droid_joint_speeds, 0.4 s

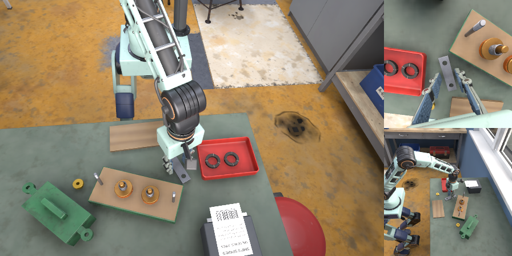R joints 20 31 36 102 -22 54 1, 514 68 28, 0 0 -100, 42 -91 0, 42. Torso joints 237. Base. Camera 798 14 660, -53 15 -84, 13 99 9

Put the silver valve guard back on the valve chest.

[-0.01, 0.02, -0.01, 0.01, -0.01, -0.03, 0.01, 0.70, 0.000, 0.000, 0.000, 0.000]
